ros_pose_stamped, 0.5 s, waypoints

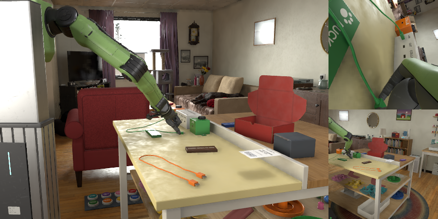R 335 -619 15, 2 -55 -84, 100 -1 3, 7, tips 14 30 125, 16 59 126, 6 44 74, -10 40 66. Base. Camera -1189 -641 387, 98 6 -17, 6 -100 -1
pose: {position: {x: 0.3347, y: -0.6190, z: 0.0147}, orientation: {x: 0.683, y: 0.672, z: -0.194, w: 0.210}}
gripper: {position: 0.0070}
thumb: {thumb_x: 0.0141, thumb_y: 0.0296, thumb_z: 0.1248}
index: {index_x: 0.0157, index_y: 0.0594, index_z: 0.1264}
middle: {middle_x: 0.0063, middle_y: 0.0439, middle_z: 0.0740}
ring: {ring_x: -0.0100, ring_y: 0.0397, ring_z: 0.0657}
base: {forward: 0.0000, left: 0.0000, turn_left: 0.000}

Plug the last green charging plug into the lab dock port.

pose: {position: {x: 0.3349, y: -0.6192, z: 0.0168}, orientation: {x: 0.682, y: 0.673, z: -0.193, w: 0.209}}
gripper: {position: 0.0000}
thumb: {thumb_x: 0.0164, thumb_y: 0.0440, thumb_z: 0.1204}
index: {index_x: 0.0182, index_y: 0.0448, index_z: 0.1205}
middle: {middle_x: 0.0063, middle_y: 0.0440, middle_z: 0.0690}
ring: {ring_x: -0.0100, ring_y: 0.0402, ring_z: 0.0607}
